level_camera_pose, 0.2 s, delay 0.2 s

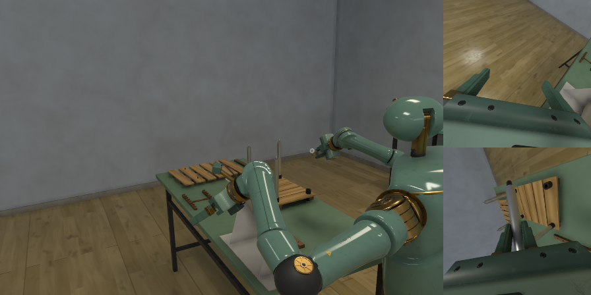R 437 540 1709, -40 55 73, 19 83 -52, 21. L -64 468 972, -69 62 38, 49 1 87, 110. Base. Camera 828, -1 28 96, 100 4 0
R609635677460555573519583448021 L484617493431562538549501587110 B500500500

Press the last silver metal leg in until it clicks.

R608639683463557573489576436011
